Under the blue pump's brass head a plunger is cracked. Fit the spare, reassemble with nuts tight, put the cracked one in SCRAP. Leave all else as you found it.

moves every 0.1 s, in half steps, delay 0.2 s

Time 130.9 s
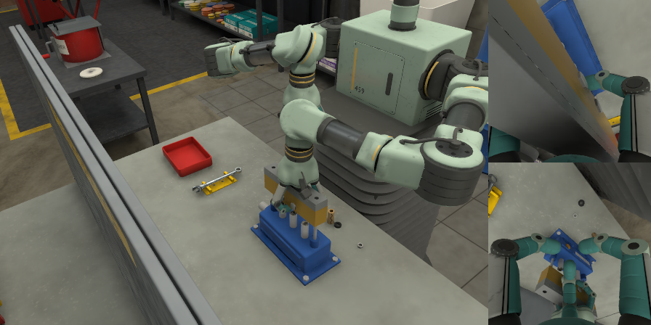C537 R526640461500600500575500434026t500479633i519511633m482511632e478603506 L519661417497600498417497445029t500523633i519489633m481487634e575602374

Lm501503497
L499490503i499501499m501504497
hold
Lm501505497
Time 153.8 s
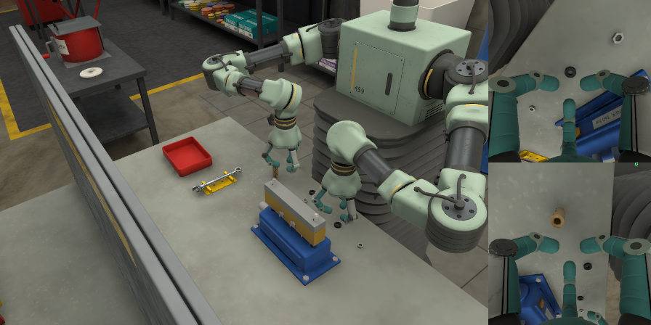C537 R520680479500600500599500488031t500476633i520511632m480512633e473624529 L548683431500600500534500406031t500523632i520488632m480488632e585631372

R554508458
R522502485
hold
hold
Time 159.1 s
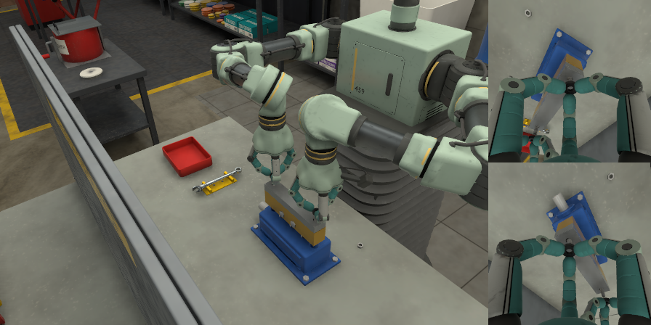C537 R507649432500600500590500456014t500484632i513507632m488507632e483600497 L528649400500600500506500400014t500516633i512493632m488493632e590600367

R502508503 L500508507
R500510504 L500510504
R499510503 L500510504i497503498m503504497
R499508503 L501508502
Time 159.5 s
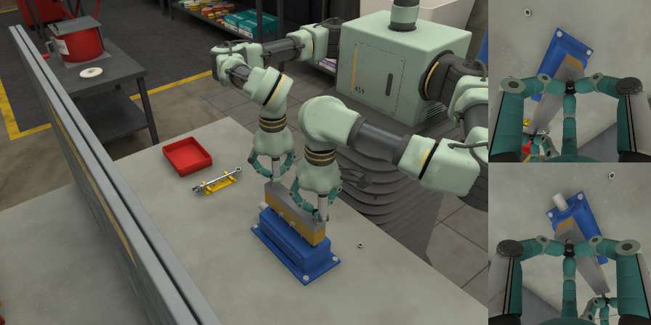C537 R507651432500600500590500456014t500484632i513507632m488507632e483601497 L528650401500600500507500400014t500516633i512493632m488493632e589601367

R501506502 L502506503
Rt500502498i498498499m502498498
hold
hold
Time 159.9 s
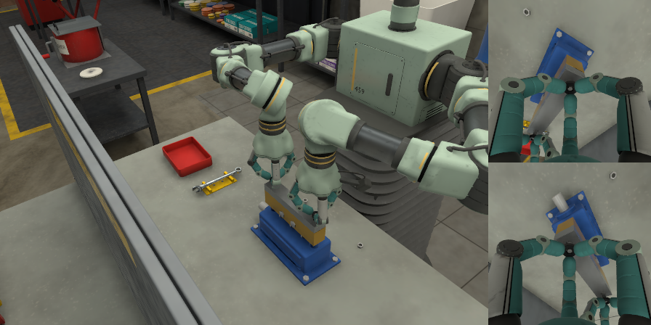C537 R507652432500600500590500456014t500484632i513507632m488507632e483602497 L528652401500600500507500400014t500516633i513493632m487494632e589602367

hold
R502502503 L499502503
R502508503 L499508503m504501497
R502514503 L499514503
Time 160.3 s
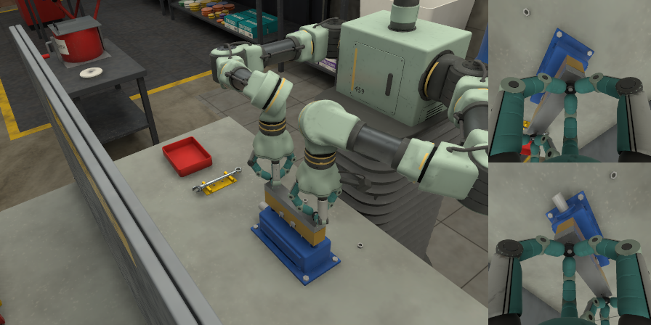C537 R507653432500600500590500456014t500484632i513507632m488506632e483603497 L528652401500600500507500400014t500516632i513493632m487494632e589602367

R500516504 L501514502
R499512503 L502510503
hold
hold
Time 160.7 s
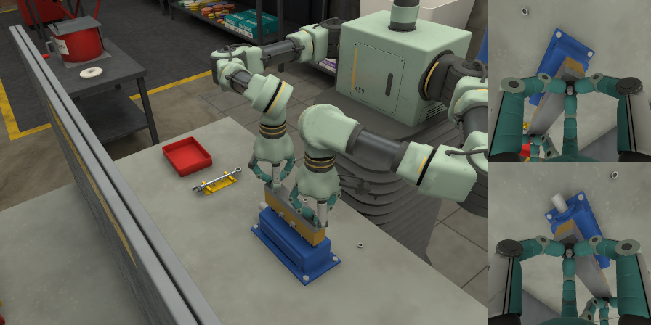C537 R507655432500600500590500456014t500484632i513507632m488506632e483604497 L528655400500600500506500400014t500516632i513493632m487494632e589603367

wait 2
Rt500501499i499499499m501499499 Lt500498499i498501499m502501499
Rt500500501i499500500m500500501 Lt500500501i499500500m501500500
Rt500498500i501501500m499501500 Lt500502500i501499500m499499500
R502498503t500497500i503502500m497502500 Lt500503500i503498500m497498500
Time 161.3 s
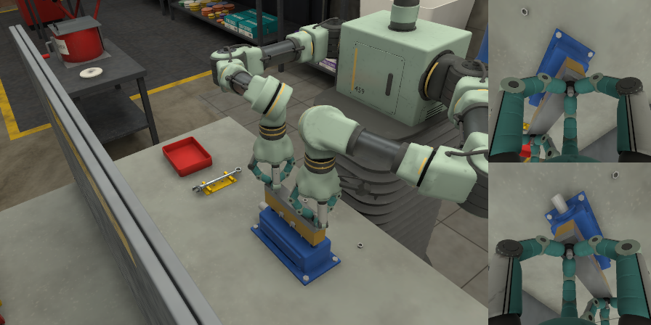C537 R507655432500600500590500456014t500484632i513507632m488506631e483605497 L528655401500600500507500400014t500516632i513493632m487494632e589604367

Rt500495500i504502500m496502500 Lt500505500i504498500m496498500
Ri504502500m495503500 Li505497500m495497500
Ri503502501m496502501
Rt500499501m498502501
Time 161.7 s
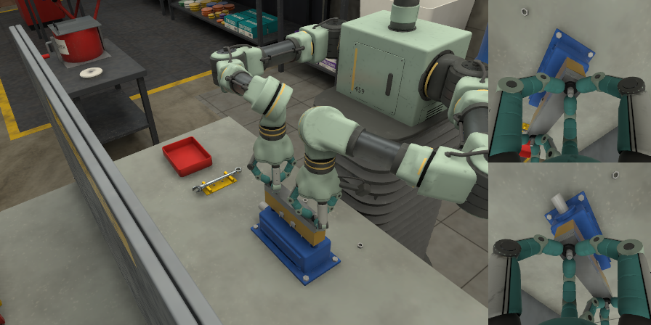C537 R507656432500600500590500456019t500481632i515508632m485508631e483605497 L528655401500600500507500400019t500519632i515492632m485492632e589604367

Rm499501501
hold
Rm499501500 Lm500499500
hold
R499486503 L499486503
R499468503 L499466503
R512450516 L517450509
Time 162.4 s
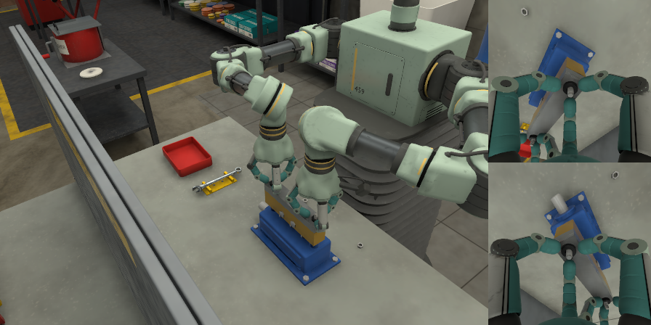C537 R507655432500600500590500456026t500478633i518510632m482510632e483605497 L528655401500600500507500400026t500521633i518490632m482490632e589604367

R533442538 L544440521500502500500
R561454566499498498500 L582454534500504500500
R585480592500494500500 L616482546500506500500
R595524602500492500500e483548526 L630526550500508500500
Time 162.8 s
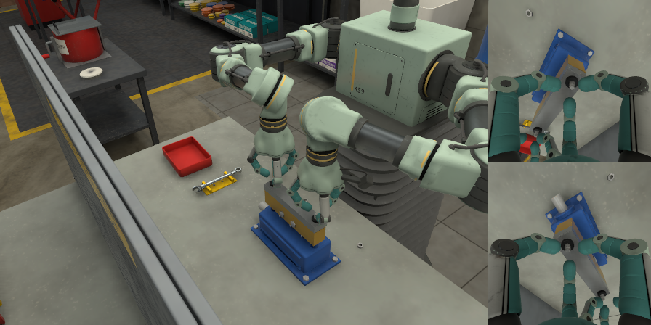C537 R508650434500600500590500456027t500478633i518510632m481511632e483601498 L530650401500600500506500400026t500521633i518490632m482489632e590600367

R592574600500492500500 L625574549500508500500
R574616582500492500500 L602616541499508498500
R555646561502492499500 L573644532501508497500
R537654541 L550652522501508497500
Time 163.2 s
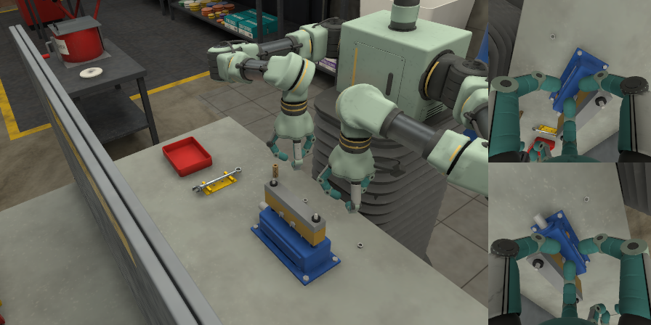C537 R522651447499600499591500459027t500478633i518510632m481511632e480605502 L548651408499600500503500400026t500521633i518490632m482489632e601603364

R525648527501494497500 L532646516502506499500
R517618518 L520616511
R510572513 L512572509
hold
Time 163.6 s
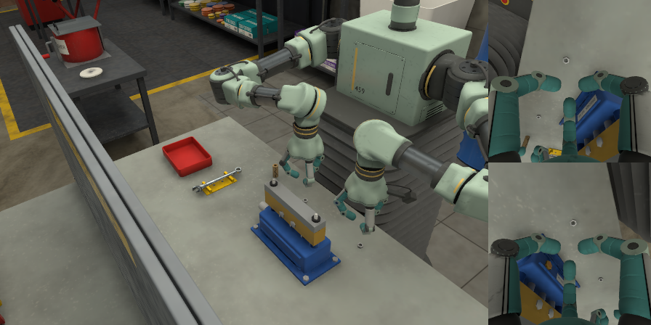C537 R529674455500600500593500462027t500478633i518510632m481511632e480623504 L557674412500600500499500400026t500521633i518490632m482489632e607617363

L502508503498502501500
hold
hold
R501498502 L501498502500500500500
